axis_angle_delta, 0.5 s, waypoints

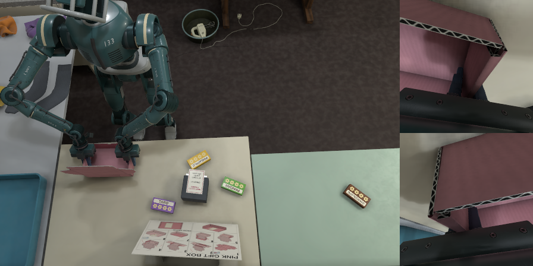R 523 -145 23, 55 2 -84, -5 100 0, 9. L 506 82 23, 37 2 -93, -6 100 0, 15. Base. Camera 917 528 1512, -36 -7 -93, -4 100 -5

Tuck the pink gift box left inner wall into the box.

right position: 0.0 0.0 -0.2; rotation: 0.09 -0.97 0.22 0.6; gripper: 0.0
left position: 0.1 0.3 -0.5; rotation: 0.89 0.07 0.44 0.9; gripper: 0.4
base: 0.0 0.0 0.0
